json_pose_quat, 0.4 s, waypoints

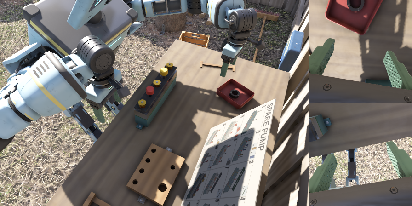R 378 -232 228, 0 0 -100, 8 -100 0, 80. L 605 223 157, 1 0 -100, -7 -100 0, 80. Base. Camera 735 -527 784, -35 53 -77, 84 54 -1
{"right": {"position": [0.378, -0.232, 0.228], "rotation": [0.000, 0.999, 0.041, 0.001], "gripper": 0.080}, "left": {"position": [0.605, 0.223, 0.157], "rotation": [0.001, 0.999, -0.036, 0.003], "gripper": 0.080}, "base": [0.000, 0.000, 0.000]}

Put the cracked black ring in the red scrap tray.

{"done": true}
